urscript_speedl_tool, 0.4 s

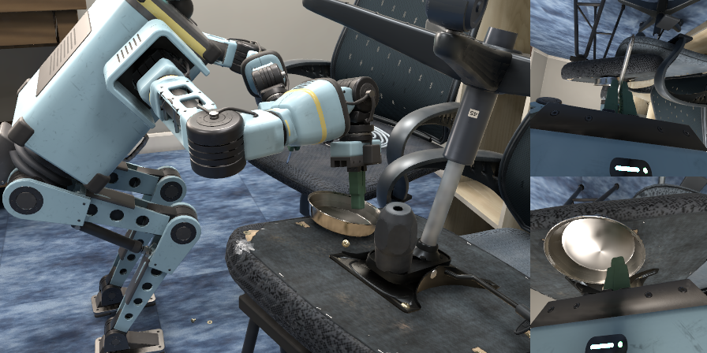R 190 558 1014, 6 92 -38, 67 25 70, 0. L 75 551 1282, 29 50 -82, 94 0 34, 4. Camera 1227, 1 44 90, 100 -1 0

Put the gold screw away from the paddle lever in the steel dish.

speedl(in_tool([-0.036, -0.086, -0.035, -0.25, 0.07, -0.87]), a=5) # right
rq_move(251) # right
speedl(in_tool([0.000, 0.000, 0.000, 0.00, 0.00, 0.00]), a=5) # left
rq_move(254) # left
